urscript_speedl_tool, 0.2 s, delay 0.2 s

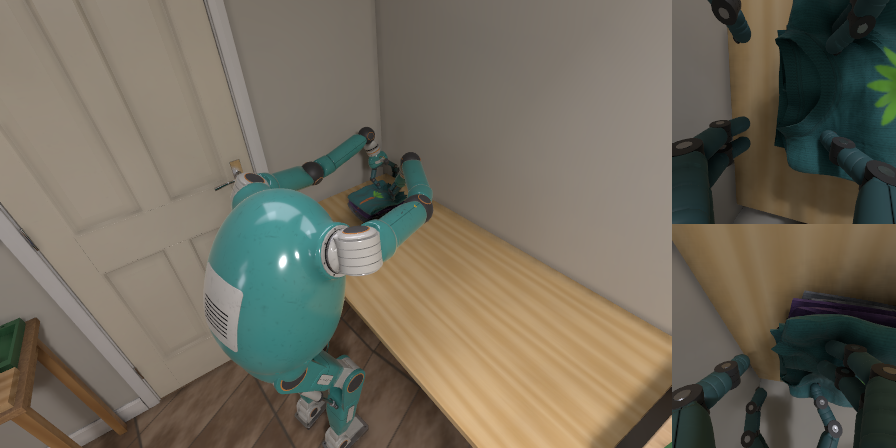R 185 812 1310, -7 84 54, -86 22 -46, 74, tips 0 -44 145, 12 50 146, -12 43 146. L 134 810 1401, 33 94 -3, -85 28 -45, 73, tips 0 47 145, 12 -43 147, -12 -43 146. Base. Camera 1654, -7 59 80, 99 12 0

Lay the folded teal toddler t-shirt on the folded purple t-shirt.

speedl(in_tool([-0.004, -0.012, -0.006, 0.06, 0.02, -0.04]), a=5) # right
rq_move(115) # right
set_thumb([0.000, 0.000, 0.000]) # right
set_index([0.000, -0.006, -0.003]) # right
set_middle([0.000, 0.000, 0.000]) # right
speedl(in_tool([-0.002, -0.013, -0.003, 0.10, 0.02, 0.01]), a=5) # left
rq_move(112) # left
set_thumb([0.000, 0.000, 0.000]) # left
set_index([0.000, 0.000, 0.000]) # left
set_middle([0.000, 0.000, 0.000]) # left
set_base([0.000, 0.000, 0.00])
